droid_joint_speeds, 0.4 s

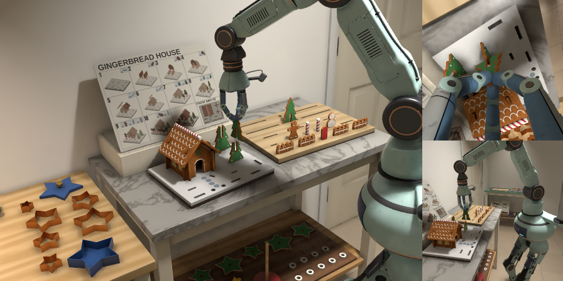R joints 12 20 95 3 61 -97, 471 -91 1047, -6 4 -100, 11 99 3, 2, tips 0 -10 146, 6 3 145, -9 5 147. Torso joints 289. Camera 101 1226 1628, 30 -85 -44, -95 -31 -5

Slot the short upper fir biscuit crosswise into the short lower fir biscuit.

[0.00, 0.01, 0.02, 0.01, -0.04, -0.01, 1.00, -0.003, 0.001, -0.002, 0.002, 0.003, 0.002, 0.000, 0.000, 0.000, 0.000]
